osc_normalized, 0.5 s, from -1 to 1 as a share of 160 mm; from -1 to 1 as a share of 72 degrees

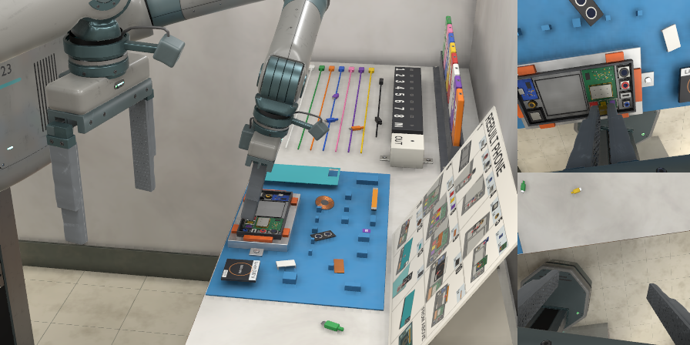R 524 -323 314, 0 0 -100, 0 -100 0, 128. L 456 169 46, -22 -6 -97, 28 -96 0, 12. Base. Camera 1047 -1011 768, -39 81 -44, 90 43 -1

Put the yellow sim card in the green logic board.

[0.000, 0.000, 0.000, 0.000, 0.000, 0.000, -1.00, -0.001, -0.002, -0.034, 0.000, 0.000, 0.000, 0.84, 0.000, 0.000, 0.000]
